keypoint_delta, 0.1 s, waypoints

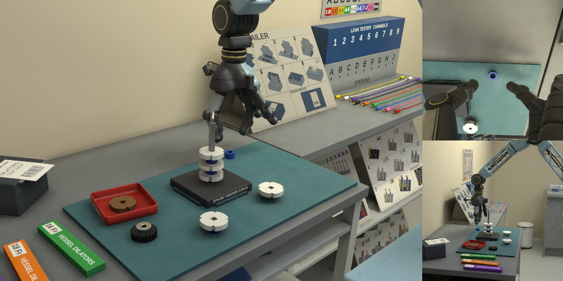R 58 419 1088, 0 100 -1, 77 1 64, 60, tips 0 -43 176, 30 124 158, 0 40 178, -30 121 160. Camera 505, 1 38 92, 100 -2 0

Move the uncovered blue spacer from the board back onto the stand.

R500530499498499498503499506t500499500i500500500m500500500r500504496
